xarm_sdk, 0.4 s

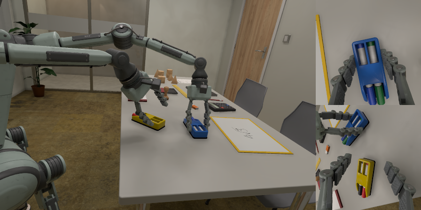R 567 386 98, 19 62 -76, -8 -76 -64, 78. L 675 525 30, 24 -24 -94, -71 -71 0, 55. Camera 903 -127 352, -51 79 -35, 81 57 10
right.set_servo_cartesian([566.7, 386.0, 97.7, -139.7, -5.6, -10.7])
right.set_gripper_position(573)
left.set_servo_cartesian([675.2, 525.5, 30.4, 179.9, -19.6, -44.9])
left.set_gripper_position(406)

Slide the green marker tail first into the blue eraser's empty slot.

right.set_servo_cartesian([566.8, 386.0, 98.1, -139.7, -5.6, -10.6])
left.set_servo_cartesian([675.3, 525.4, 28.4, 179.9, -19.6, -45.4])
left.set_gripper_position(568)
